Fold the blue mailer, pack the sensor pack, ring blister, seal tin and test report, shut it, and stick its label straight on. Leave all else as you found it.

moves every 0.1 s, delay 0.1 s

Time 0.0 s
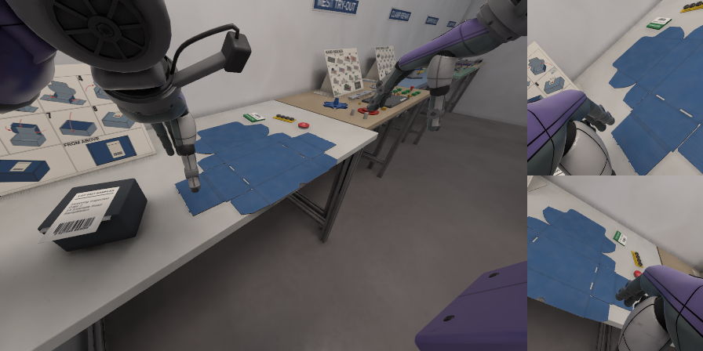C538 R565528336500600500458500591096t515488623i521606624m504606625r487607622e614533281 L468542314500600500542500409096t515512623i521394624m504394625r487393622e411503257 E475538

hold
R500498500 L500498500
R500494500e500494499 L500494500e500504503
R500488499e500489499 L500488499e500504505
R500482499e501482498 L500483500e501499505
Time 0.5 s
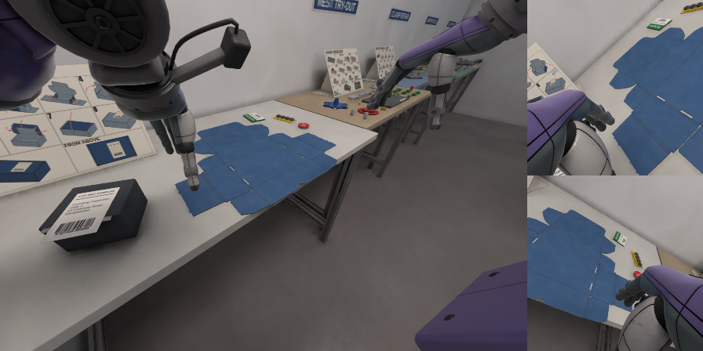C538 R564527336500600500458500591096t515488623i521606624m504606625r487607622e614533281 L467541314500600500542500409096t515512623i521394624m504394625r487393622e410504258 E475538

R500478500e501477497 L501478500e502492503
R500474500e502471496 L501474500e503489503
R500470500501500500500e503466494 L500470500e504487502
R500472500e503469494 L499472500501500500500e503487501
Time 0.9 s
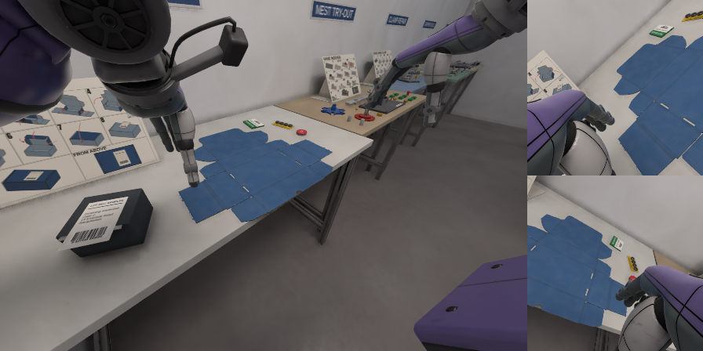C538 R564527337500600500458500591096t515488623i521606624m504606625r487607622e614533282 L467541316500600500542500409096t515512623i521394624m504394625r487393622e410511261 E475538

R500475500e502473496 L500475499e503486500
R500480500e501478497 L500480500e503486500
R501480500e502478497 L500481500e503486500
R500480500e502477496 L500479500e503485500
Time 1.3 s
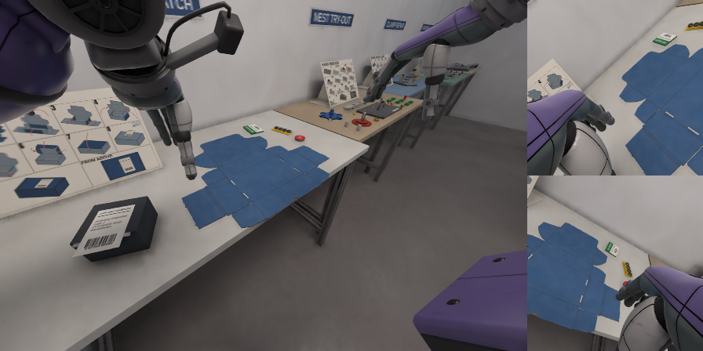C538 R563525339500600501458499591096t515488623i521606624m504606625r487607622e614529281 L466538317500600501542501409096t515512623i521394624m504394625r487393622e411513263 E475538

R500477500e502474496 L500476500e504483500
R500475499e502472495 L500476500500500501500e504482499
R500474499e502470495 L500475500e503480499
R500477500e502473495 L500477499e503482498
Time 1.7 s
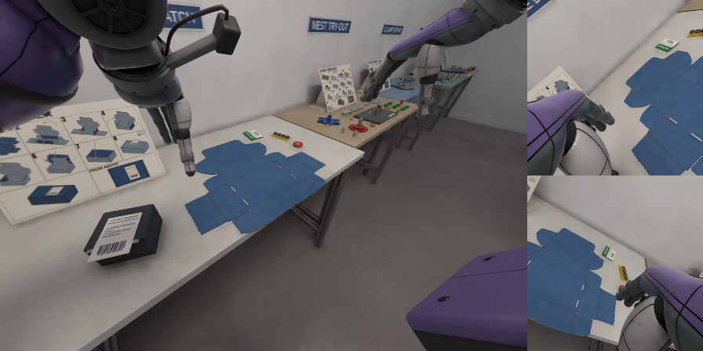C538 R562525341500600501458499591096t515488623i521606624m504606625r487607622e614528282 L465539320499600501542501409096t515512623i521394624m504394625r487393622e411517265 E475538

R500480500e502477495 L500480500e503486498
R500480500e503475493 L500480500e503486498
R500480500501500501500e503474492 L501480500e503485497
R500481500e503475492 L501482500e503485496
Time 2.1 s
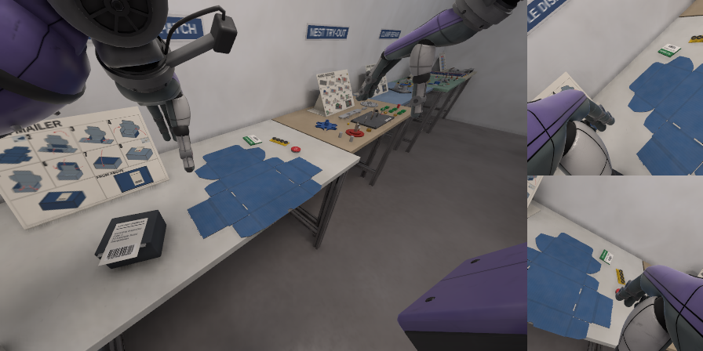C538 R561525343500600501458499591096t515488623i521606624m504606625r487607622e613525282 L464538322499600501542501409096t515512623i521394624m504394625r487393622e411519267 E475538

R500482500e503473492 L500482500e503486496
R500483500e503470491 L500482500e504487495
R500484501499500500500e504469490 L499484500e504488494
R500487501e503471491 L500489501e504490493
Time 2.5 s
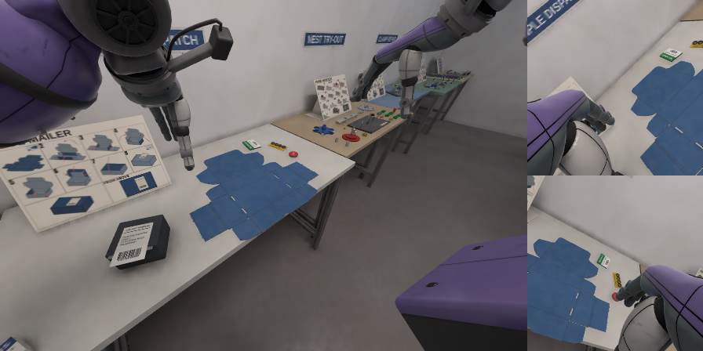C538 R559527347499600501458498591096t515488623i521606624m504606625r487607622e613523282 L462541326499600501542501409096t515512623i521394624m504394625r487393622e411522269 E475538

R499493501499500499500e502478493 L499494501499500499500e505500497
R499500501e501490497 L499501501e503507501
R499502501 L499503501
hold
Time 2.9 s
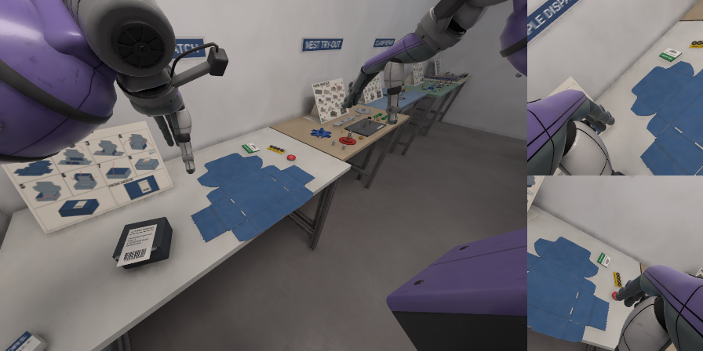C538 R557531351501600499458501591096t515488623i521606624m504606625r487607622e613520282 L460545329500600499542499409096t515512623i521394624m504394625r487393622e412527271 E475538

hold
hold
E503501
E521505
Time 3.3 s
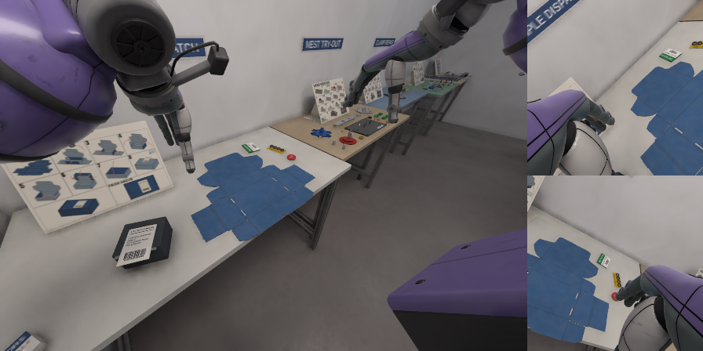C538 R558531351500600500458500591096t515488623i521606624m504606625r487607622e613520282 L460545329500600500542500409096t515512623i521394624m504394625r487393622e412527271 E475538

E552513
E586521
E609526
E615528
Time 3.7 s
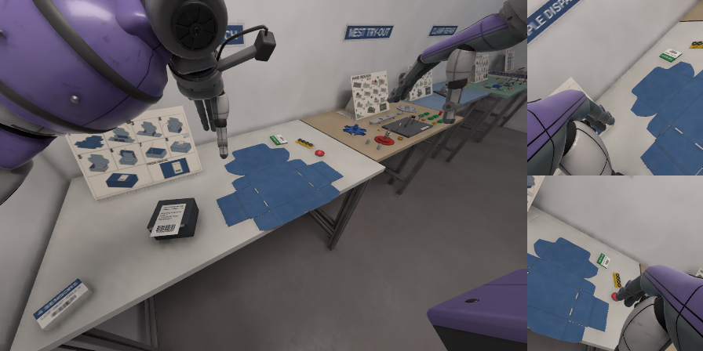C541 R582529335500600500479500598096t515488623i521606624m504606625r487607622e621519257 L483544336500600500521500402096t515512623i521394624m504394625r487393622e423526290 E488541

E600524
E569517
hold
hold
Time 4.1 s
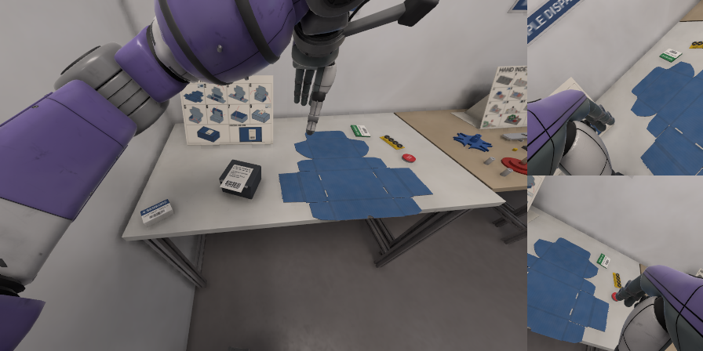C547 R617528296500600500519500598096t515488623i521606624m504606625r487607622e622517208 L525542335500600500481500402096t515512623i521394624m504394625r487393622e452524316 E510547

hold
hold
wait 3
B503497498
B509491495
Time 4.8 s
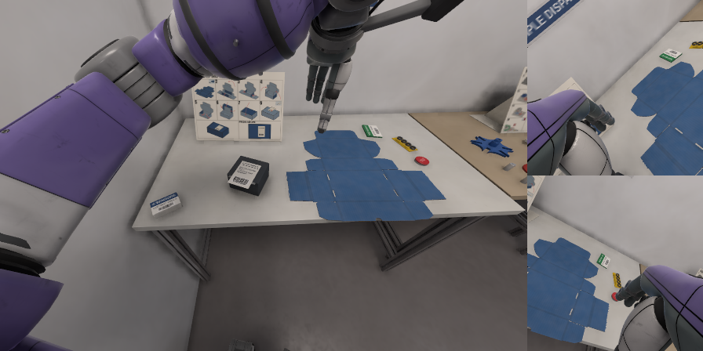C547 R619527292500600500522500598096t515488623i521606624m504606625r487607622e621517204 L528541334500600500478500402096t515512623i521394624m504394625r487393622e454524317 E512547

B517484490
R504502502 B525477486
B531472482
B535467480
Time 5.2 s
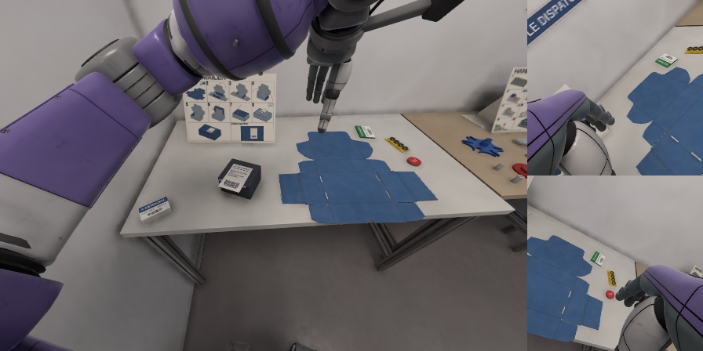C547 R619527292500600500522500598096t515488623i521606624m504606625r487607622e622517205 L528541334500600500478500402096t515512623i521394624m504394625r487393622e455524317 E512547

B537464478
B538463477
B536466478
B534468479
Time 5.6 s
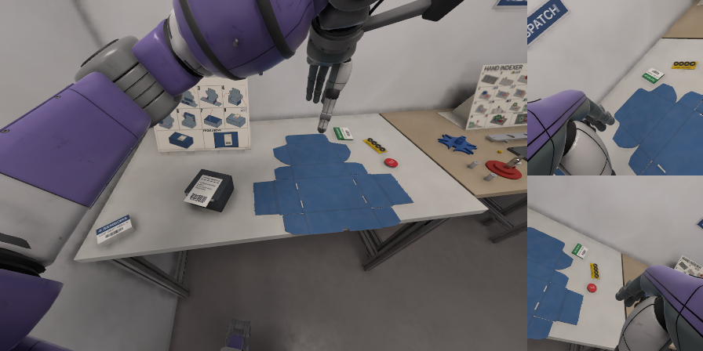C547 R619528292500600500522500598096t515488623i521606624m504606625r487607622e621517204 L528541334500600500478500402096t515512623i521394624m504394625r487393622e454524317 E512547

B530472482
B524477486
B517484490
B508492495
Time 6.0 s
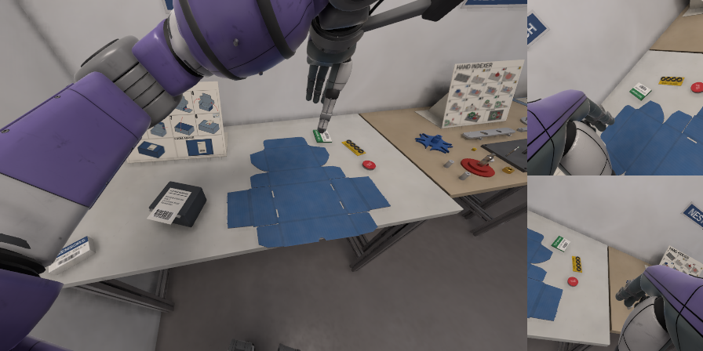C547 R619528292500600500522500598096t515488623i521606624m504606625r487607622e621517204 L528542334500600500478500402096t515512623i521394624m504394625r487393622e454524317 E512547

hold
hold
hold
hold
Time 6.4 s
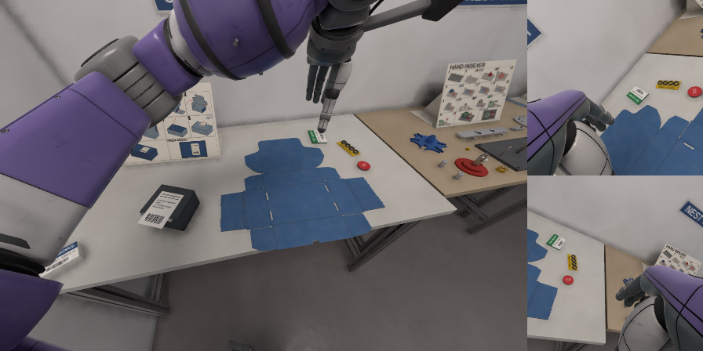C547 R619527292500600500522500598096t515488623i521606624m504606625r487607622e621517205 L528541334500600500478500402096t515512623i521394624m504394625r487393622e454524317 E512547

hold
hold
hold
Rt501500500i500501500
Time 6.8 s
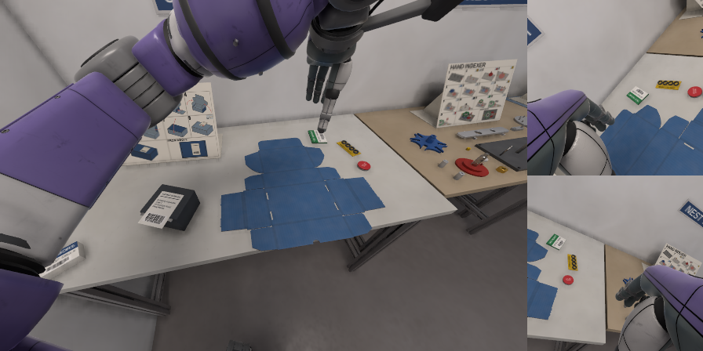C547 R619527292500600500522500598096t515488623i521606624m504606625r487607622e621517204 L528541334500600500478500402096t515512623i521394624m504394625r487393622e454524317 E512547

Rt520512503i501507497m500504500r500501500
Rt550542495i502517492m500514497r499509497
Rt558571477i504531479m500534488r498516493
Rt532587458i504529478m500533485r496529483
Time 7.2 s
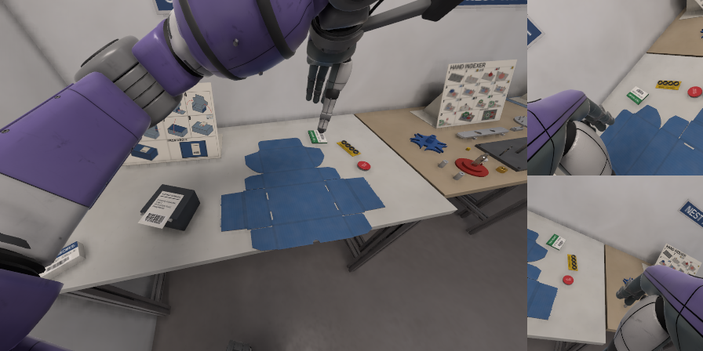C547 R619527292500600500522500598095t539502625i522612622m504612625r487609621e621517204 L528541334500600500478500402096t515512623i521394624m504394625r487393622e454524317 E512547

Rt493576456i503519484m501527483
Rt478546472i502509491m501514488r497519485
Rt482521487i501505495m500508492r499509491
Rt492506497i501503496r499505494
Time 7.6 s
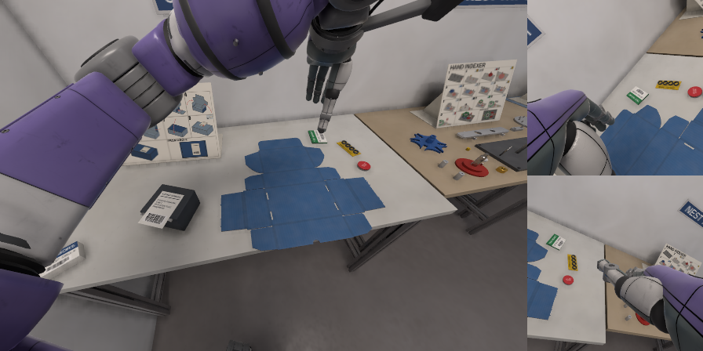C547 R619527292500600500522500598033t565597578i526639602m505650606r483640603e621517204 L528541334500600500478500402096t515512623i521394624m504394625r487393622e454524317 E512547

Rt496502500i500500499 Lt501500500i500499500
Rt498501500i500500499 Lt520488503i501493497m500496500r500499500
Ri501504495 Lt550458495i502483492m500486497r499491497
Lt558429477i504469479m500472491r498484493
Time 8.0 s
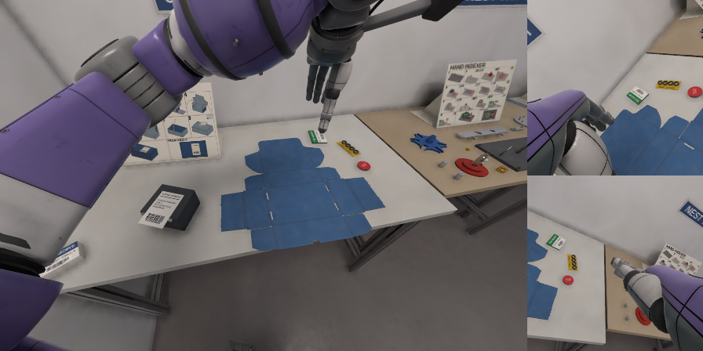C547 R619527292500600500522500598027t556604575i526638603m504653602r482644597e621517204 L528541334500600500478500402096t520510624i521393624m504393625r487393622e454524317 E512547

Lt532413458i505471478m500463482r496471483
Lt492424457
Rt501500500i500503496 Li502491491m501487489r497481485
Lt483481489m501494494
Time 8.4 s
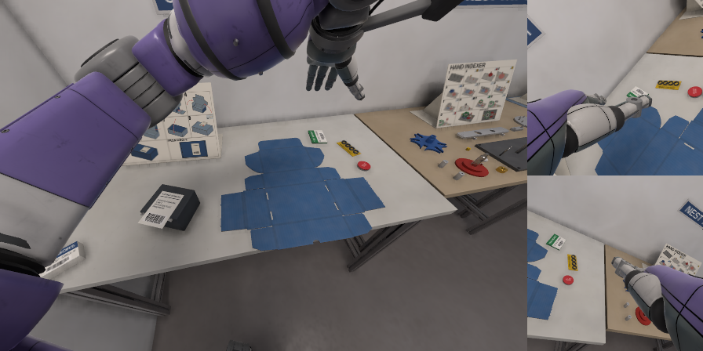C547 R619527292500600500522500598028t556604574i527641601m504653602r482645597e621517204 L528541334500600500478500402043t575417587i526364605m504354609r484365607e454524317 E512547

Rt499500500 Lt494498501i501500500m500508506r499498498
Rt497501500 Lt495507510i502511509m500552521r502532519
Rt496501500 Lt489515515i502521515m500599499r505585513
Rt499500500 Lt480519514i502519512m501592455r507600469
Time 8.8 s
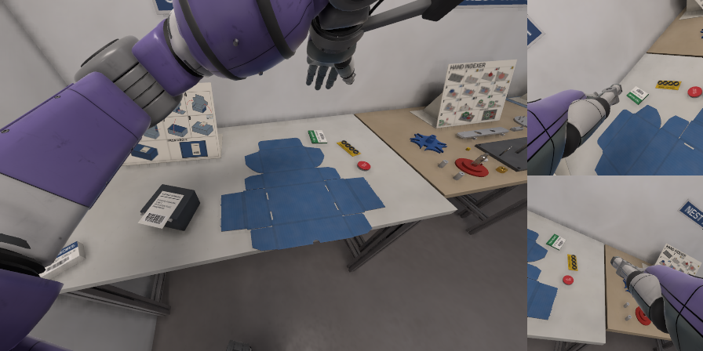C547 R619527292500600500522500598028t556604574i526641601m504653602r482645597e621517204 L528541334500600500478500402019t557401580i527366607m504368618r483365607e454524317 E512547

Lt480515508i501515507m502552442r506567442
Lt488508502i501507502m501512464
Rt501500500 Lt494504501i500502500m500501489
Lt498502502i500498498m500500494r500500494
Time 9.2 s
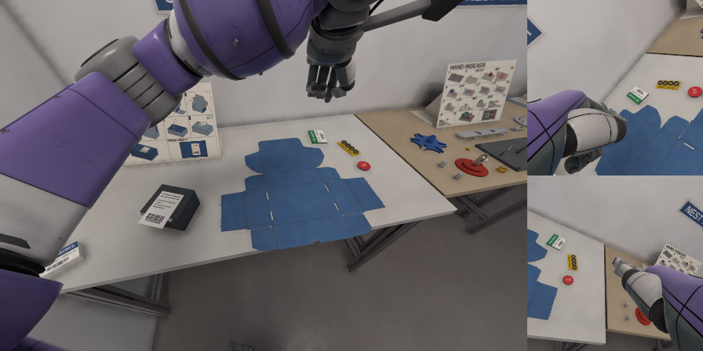C547 R619527292500600500522500598028t555604574i526641601m504653602r482645597e621517204 L528541334500600500478500402000t535420594i528392623m505460570r490464566e454524317 E512547

Lt499502501i500496497r500499495
L500502500t500501500i501496497
L499505501499501499500i501496497
L498509503498502497500t500500499i501496497e494514501
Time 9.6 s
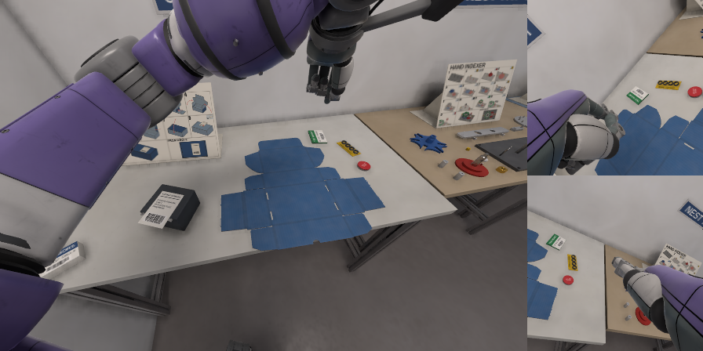C547 R619527292500600500522500598028t555604574i526641601m504653602r482645597e621517204 L528542334500600500478500402000t533422595i528394624m505460564r490463559e454524317 E512547

L497513505497503496500e492522501
L496518507497504495500e489528500
L494522507497505494500e486533498
L491527508497505493500e482539496
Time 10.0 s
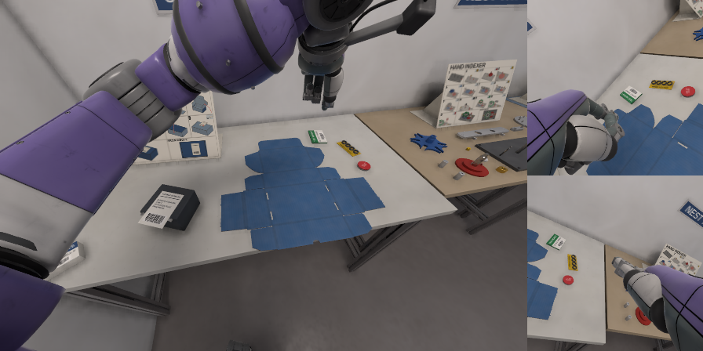C547 R619527292500600500522500598028t555604574i526641601m504653602r482645597e621517204 L527547335505600496474498403000t533422594i528394624m505460564r490463558e451532317 E512547

L488530509497504492500e480543493
L485533511498503492500e478546489
L481536511499503493500e475548484
L476538510500502493500e473548479
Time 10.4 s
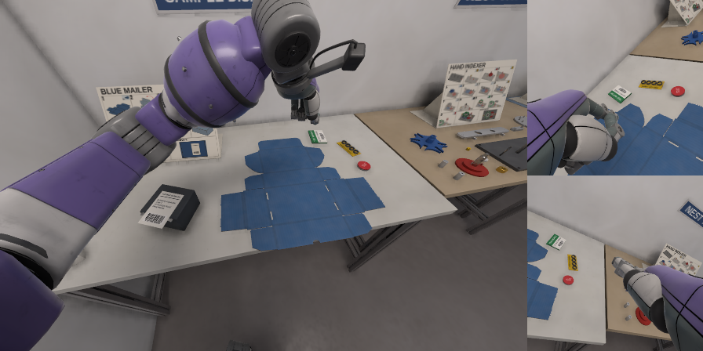C547 R619527292500600500522500598028t555604574i526641601m504653602r482645597e621517204 L523558339515598492468497405000t533422594i528394624m505460564r490463558e443549315 E512547

L471540509501501494500e470548474
L467540508502500496500e470544470
L464541507504499497500e469540465
L461539504505499499500e469535462
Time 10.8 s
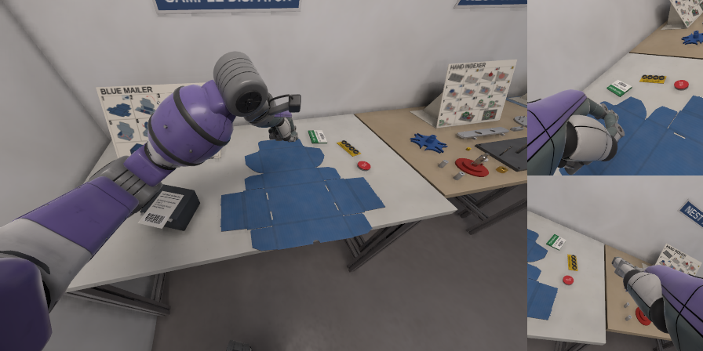C547 R619527292500600500522500598028t555604574i526641601m504653602r482645597e621517204 L512575343523597492466501406000t533422594i528394624m505460564r490463558e431568304 E512547

L459538501506499502500e469529461
L458536499506498504500e471524461
L458532497506498505500e472519462
L460527495506499506500e474514463
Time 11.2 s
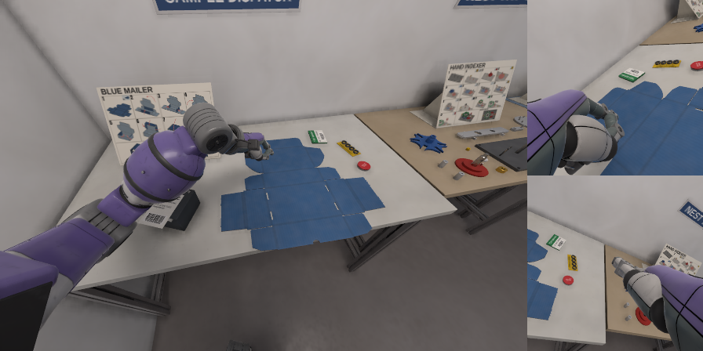C547 R619527292500600500522500598028t555604574i526641601m504653602r482645597e621517205 L495590344522597501467508406000t533422594i528394624m505460564r490463558e418581289 E512547

L463524494507500507500e476509466
L468519494506500507500e479505470
L472516493505501507500e483503474
L476512494504501506500e486501478
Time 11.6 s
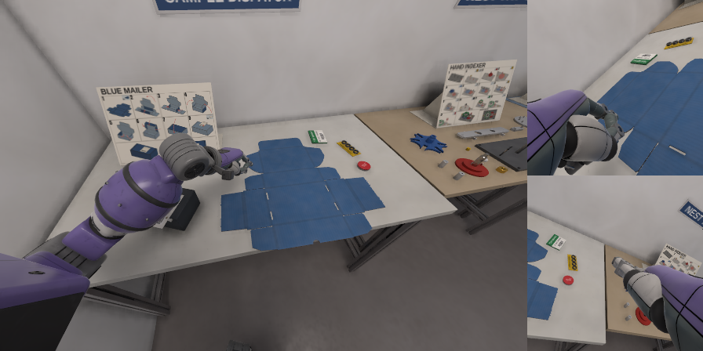C547 R619527292500600500522500598028t555604574i526641601m504653602r482645597e621517205 L480600342514599510467514407000t533422594i528394624m505460564r490463558e408585274 E512547

L481510494503501505500e489500483
L487505496502500504500e492499489
L493503498501500503500e496499494
L498501500501500501500e499500498
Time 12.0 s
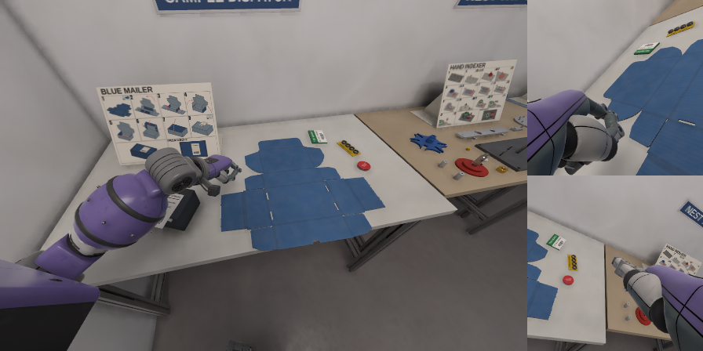C547 R619527292500600500522500598028t555604574i526641601m504653602r482645597e621517205 L471604340507599514465516408000t533422594i528394624m505460564r490463558e403585267 E512547

L500501500
hold
hold
hold
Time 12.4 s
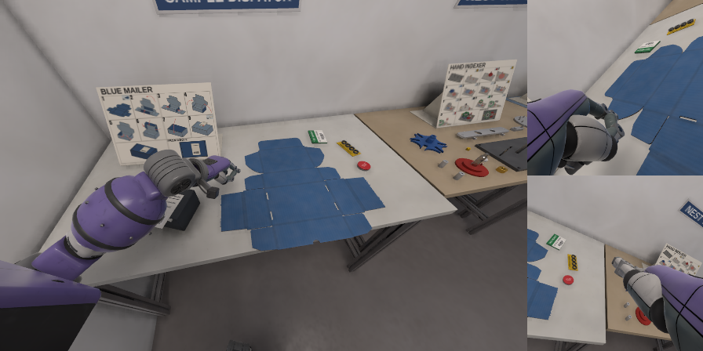C547 R619527292500600500522500598028t555604574i526641601m504653602r482645597e621517204 L470605340506599515464517408000t533422594i528394624m505460564r490463558e403585266 E512547

R501502501
R504508502500502502500
R507516504499504505500
R510524507499506507500
R512532510499507508500
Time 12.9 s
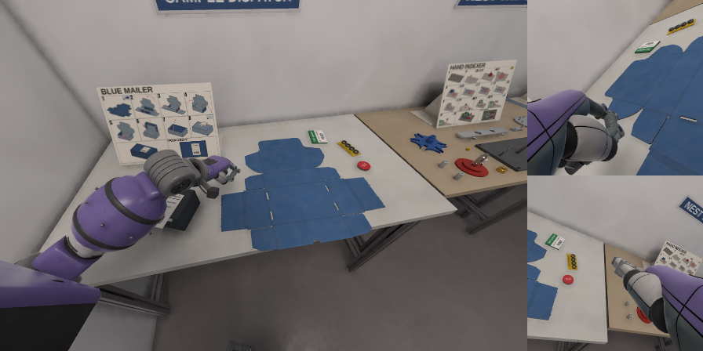C547 R620531293497600500524501597028t555604574i526641601m504653602r482645597e622520205 L470605340506599515465516408000t533422594i528394624m505460564r490463558e403585266 E512547

R510541514498508509500e503529511 Le500500500
R506549519497508510500e502531514
R499554525496507510500e501535522
R491559530495506510500e499538529
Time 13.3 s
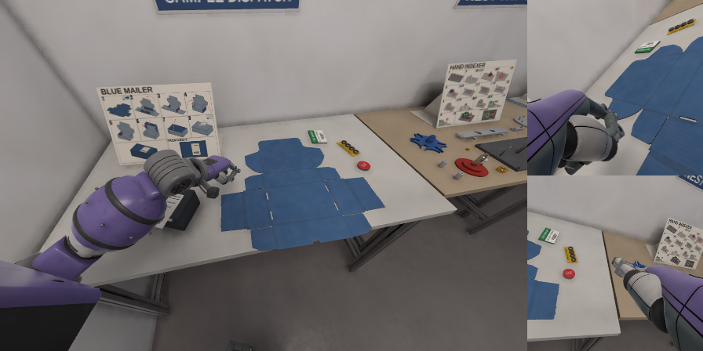C547 R623547299484599498534507594028t555604574i526641601m504653602r482645597e623531210 L470605340506599515465516408000t533422594i528394624m505460564r490463558e403585266 E512547

R481562535494505509500e496538535
R471560539494503507500e493534539
R462556541493501504500e490529543
R454552542493499501500e486525547
